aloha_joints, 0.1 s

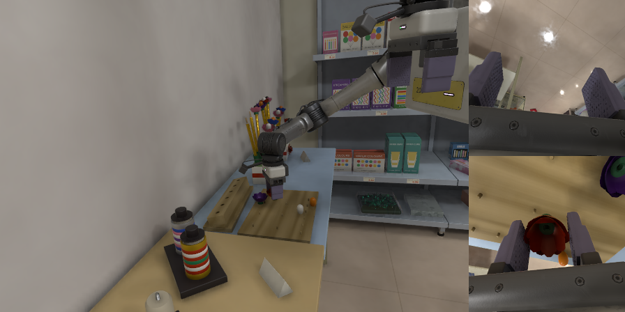R joints 55 22 -72 84 58 -89 47, 540 -86 92, 0 0 -100, 17 -99 0, 45. L joints 112 73 -83 131 113 -106 61, 342 328 466, 0 0 -100, 0 -100 0, 94. Torso joints 405. Base. Camera 644 832 525, 2 -95 -30, -100 1 -9
[1.949, 1.278, -1.457, 2.278, 1.975, -1.852, 1.065, 1.00, 0.962, 0.378, -1.260, 1.459, 1.008, -1.561, 0.827, 0.48, 0.405, 0.000, 0.000, 0.000]

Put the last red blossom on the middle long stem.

[1.949, 1.278, -1.457, 2.279, 1.975, -1.852, 1.066, 1.00, 0.995, 0.480, -1.208, 1.573, 1.081, -1.641, 0.817, 0.44, 0.405, 0.000, 0.000, 0.000]
